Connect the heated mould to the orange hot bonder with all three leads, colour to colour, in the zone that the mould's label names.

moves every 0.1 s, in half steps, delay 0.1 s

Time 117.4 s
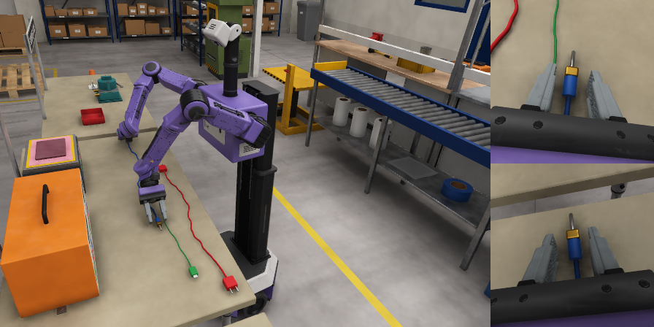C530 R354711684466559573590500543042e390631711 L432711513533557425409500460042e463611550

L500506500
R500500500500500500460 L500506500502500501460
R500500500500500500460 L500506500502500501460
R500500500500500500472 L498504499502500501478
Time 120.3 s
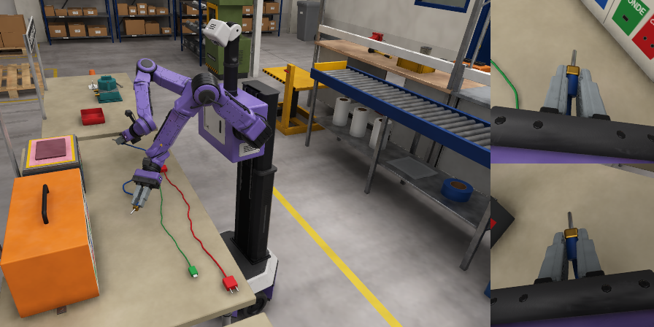C530 R362694634426558533540500592017e386622689 L411697519473557422406500533017e473597553

R517500390500454500500e489522456 L453498516500548500500
R514502390500454500500e490524458 L453498516500548500500
R511504391500454500500e490526464 L452500515500548500500
R508504391499454502500e491528470 L453500514502548501500
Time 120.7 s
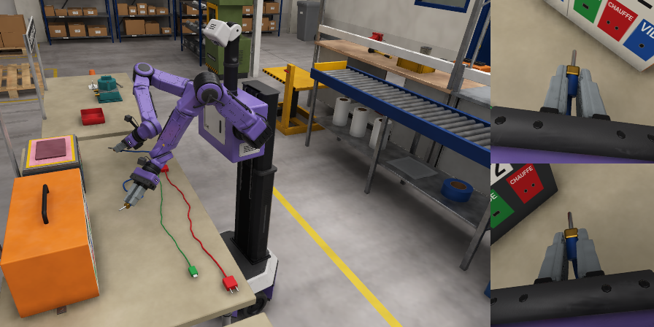C530 R364694615420558512514499599017e384626680 L403697521452557433419500559017e475595551

R505506391497454500500 L450502514500548500500
R501508393497454500500 L452502512499546502500
R496512394500452500500 L447504511499548502500
R486514399500454500500e494528485 L447506509502546501500
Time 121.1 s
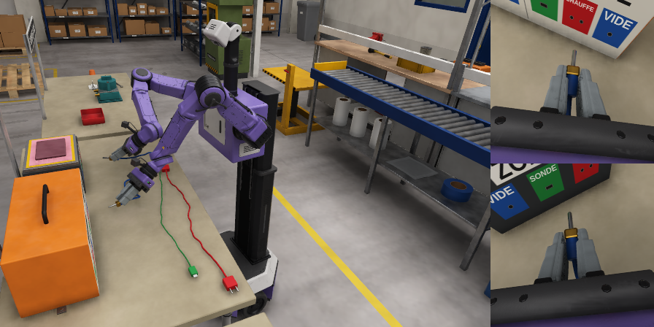C530 R365695596419558489487500599017e384630675 L394697524435556449439500579017e477597545

R477518407500456500500 L448510504502544501500
R469520421497462500500 L450512501502540501500
R465522441497468500500 L457512499500532500500
R464520461499478502500 L465510495500524500500
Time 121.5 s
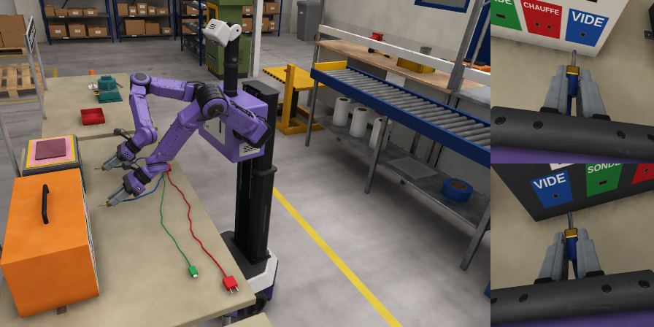C530 R361698581424558471464500593017e383634673 L385699524424556467460500592017e479603536

R475512480500488500500
R485506493500494500500
L500500500
hold
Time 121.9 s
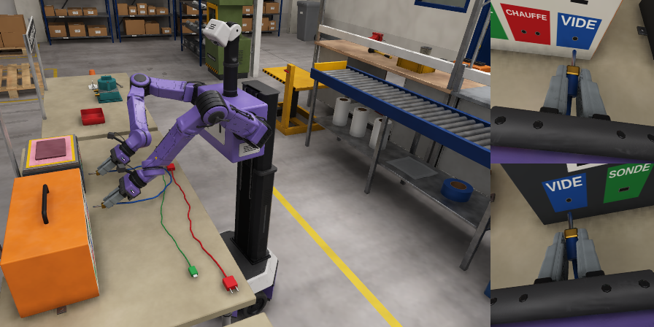C530 R358700578426558466458500591017e383635673 L383700524422556472465500594017e479605533

hold
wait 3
R500498503
hold
R502500501
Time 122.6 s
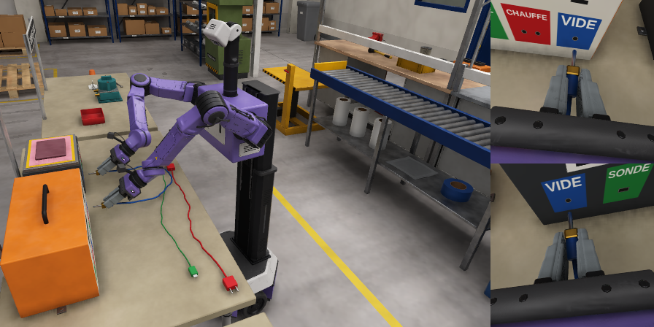C530 R358700579426558466458500591017e383635673 L383700524422556472465500594017e479605533

hold
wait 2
R497498500 L497498500500498500500
R496498499 L494496498500496500500
R493496497 L491494498500494500500
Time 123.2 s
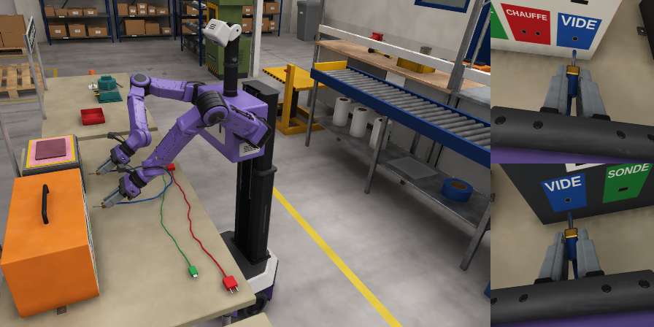C530 R358700579426558466458500591017e383635673 L382700524423556471465500594017e479605533

R493496497 L491494498500494500500
R493496497 L493496499500494500500
R493496497 L491496498500494500500e488496518
R487498494 L488498496e487498516
